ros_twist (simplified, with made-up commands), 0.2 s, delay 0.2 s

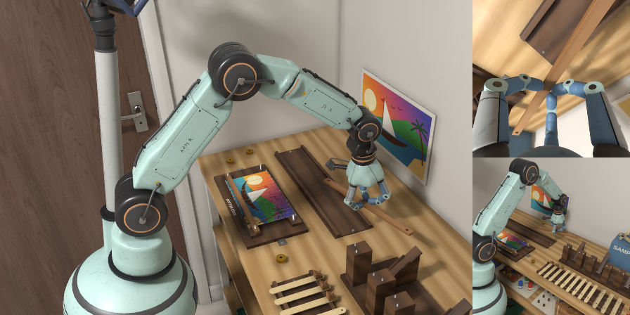R 536 -28 882, 12 2 -99, 96 26 12, 12, tips 0 -22 132, 6 6 132, -10 6 131. Base. Camera -3 -901 1691, 19 82 -54, 95 -28 -10

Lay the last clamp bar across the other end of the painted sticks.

twist: {linear: {x: -0.130, y: 0.193, z: -0.003}, angular: {x: 0.03, y: 0.00, z: -0.19}}
gripper: {position: 0.000}
thumb: {thumb_x: 0.000, thumb_y: 0.000, thumb_z: 0.000}
index: {index_x: 0.000, index_y: 0.000, index_z: 0.000}
middle: {middle_x: 0.000, middle_y: 0.000, middle_z: 0.000}
cmd_vel: {linear: {x: 0.000, y: 0.000}, angular: {z: 0.00}}
